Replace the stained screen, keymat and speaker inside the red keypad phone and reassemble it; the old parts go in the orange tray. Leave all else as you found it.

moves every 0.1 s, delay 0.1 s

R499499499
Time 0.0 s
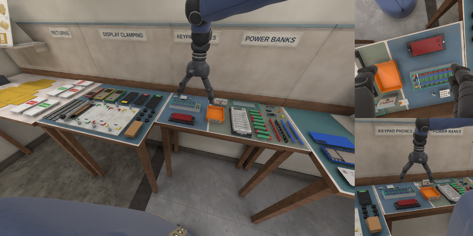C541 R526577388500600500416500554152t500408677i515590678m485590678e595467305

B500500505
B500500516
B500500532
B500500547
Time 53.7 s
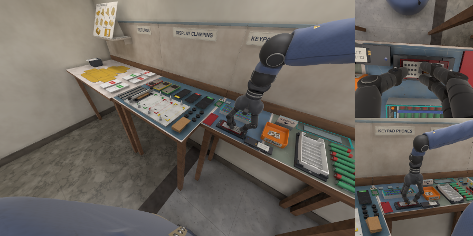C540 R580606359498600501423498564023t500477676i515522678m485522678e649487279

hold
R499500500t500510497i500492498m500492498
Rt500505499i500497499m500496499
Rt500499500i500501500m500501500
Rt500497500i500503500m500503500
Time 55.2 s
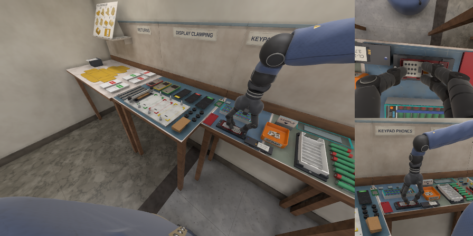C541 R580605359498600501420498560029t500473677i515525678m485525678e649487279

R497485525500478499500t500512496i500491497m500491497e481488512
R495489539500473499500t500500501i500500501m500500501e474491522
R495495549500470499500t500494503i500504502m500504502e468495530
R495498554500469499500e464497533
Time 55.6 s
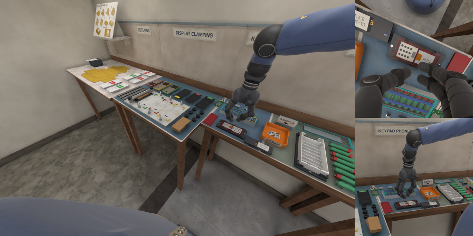C540 R579600372498600500405498530015t500481675i515519677m485519677e642482284

R495499556501468499500t500496501e461499534
R495499556501468499500e459500533
R495499556502468499500i500501500e456501533
R494499556502468499500e453503533
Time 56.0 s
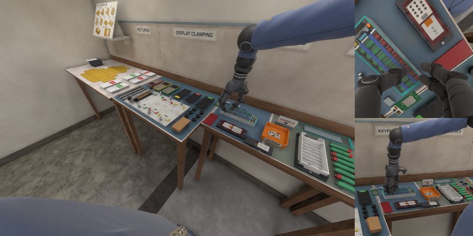C541 R578600395498600499401498483024t500476677i515522678m485522678e625481298

R494499556502468499500e450506534
R495503551502469499500e452510533
R496508543502471499500e461515528
R497513530502475499500e477521523
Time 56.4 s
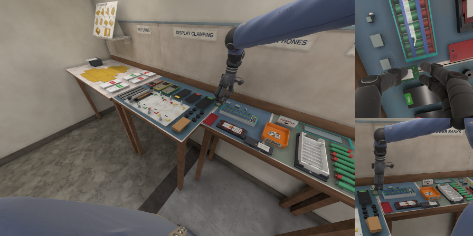C541 R576601418499600499419499441025t500476677i515523678m485522678e604482311

R498515516502480499500e492520515
R499512506501487500500
R499505500501495500500
hold
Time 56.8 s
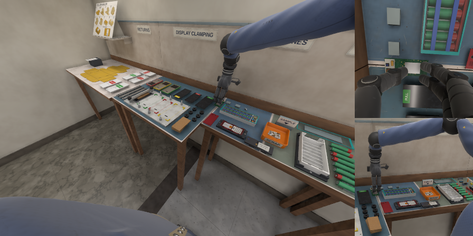C541 R576606424500600499437499422025t500476677i515523678m485522678e598488318

R499498499
hold
R499501500
R499505501
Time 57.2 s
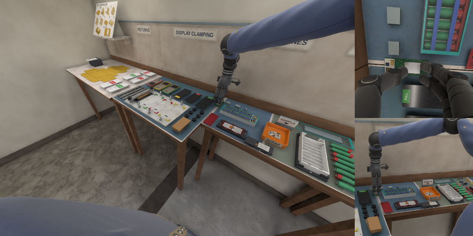C541 R576606424500600500437500422025t500476677i515523678m485522678e598488317

R499507501
R499507500
R499504499
hold
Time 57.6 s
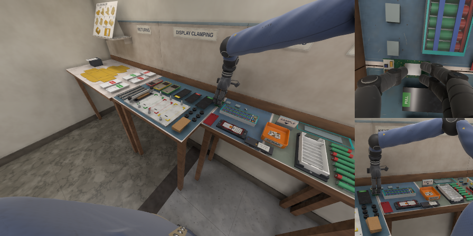C541 R576609425500600500437500423025t500476676i515523678m485523678e598490318

hold
Rt500504500i500496500m500496500
Rt500502500i500498500m500498500
Rt500505499i500496499m500496499
Rt500508497i500494498m500494498
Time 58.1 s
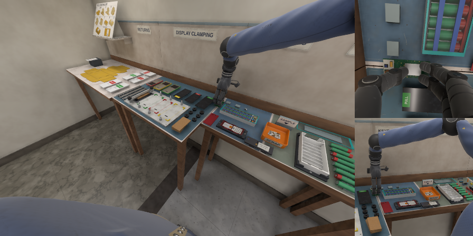C541 R576609425500600500437500423021t500477677i515521678m485521678e599490318

Rm500494498
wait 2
R499498499
R499494499
R499487499
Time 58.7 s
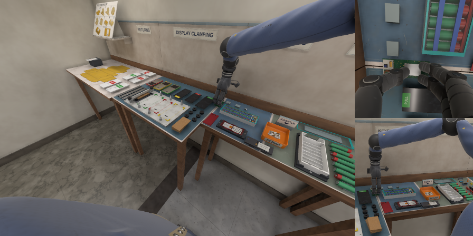C541 R576609425500600500437500423018t500479676i515520677m485519678e599490318

R499481497500499500500
R499478488500494500500
R500479476500487500500
R500486463500481500500
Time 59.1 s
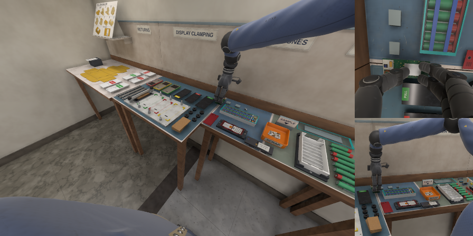C541 R576603422500600500440500420018t500479676i515520677m485519678e599486315

R500494454500476500500
R499498450500471500500e520473471
R499498449499469500500e516473471
R499498449499468500500e514476471
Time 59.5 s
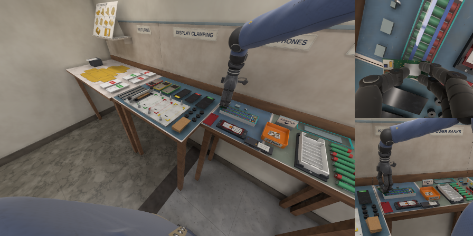C541 R576600405500600501470501405018t500479676i515520677m485519678e608473303

R499499450499468500500e516480472
R499499450499468500500e524489473
R499498450499468500500e524491473
R499499450499468500500e518487472
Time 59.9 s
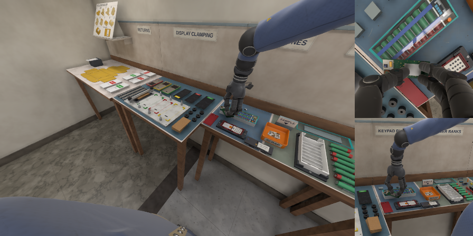C541 R576600383500600501517501402018t500479676i515520677m485519678e616464290

R499498451499469500500e511483472
R499499456499471500500e513489476
R499501463499473500500e521501482
R499504475499478500500e519506491
